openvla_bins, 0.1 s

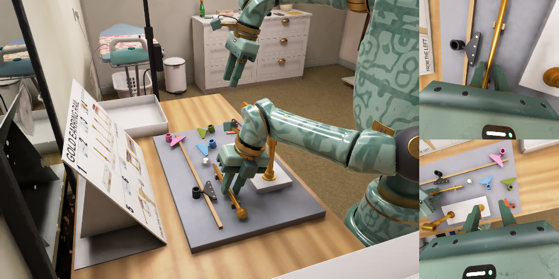R 59 -171 885, -28 84 46, -29 -53 80, 41. L 52 122 775, -27 79 55, 93 6 37, 21. Base. Camera 1387, -2 -86 -51

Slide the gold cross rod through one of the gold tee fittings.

122 140 133 131 129 120 102 128 127 127 128 128 128 50 128 128 128
